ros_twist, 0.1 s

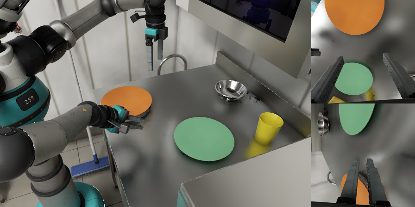R 356 180 95, 36 68 -63, -24 -59 -77, 14. L 332 363 246, 0 0 -100, 0 100 0, 80. Camera 639 -343 660, -31 72 -62, 92 40 0

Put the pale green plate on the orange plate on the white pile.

right_twist: {linear: {x: 0.221, y: -0.009, z: -0.073}, angular: {x: 0.50, y: -0.22, z: -0.40}}
right_gripper: {position: 0.014}
left_twist: {linear: {x: 0.000, y: 0.000, z: 0.000}, angular: {x: 0.00, y: 0.00, z: 0.00}}
left_gripper: {position: 0.080}
